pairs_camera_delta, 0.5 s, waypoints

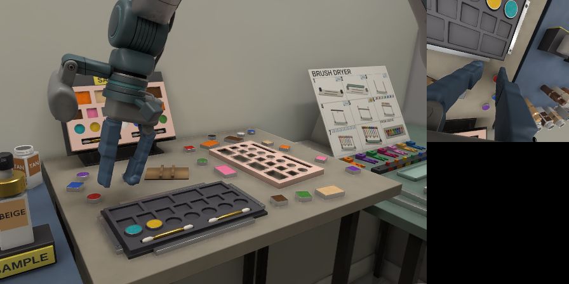R -176 61 580, -23 96 14, -81 -11 -58, 29. Base. Camera 291, 2 -95 -31

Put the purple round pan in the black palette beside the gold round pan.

position x=-90 y=-20 z=+95 rotation rx=+9.9 ry=+1.3 rz=+6.6
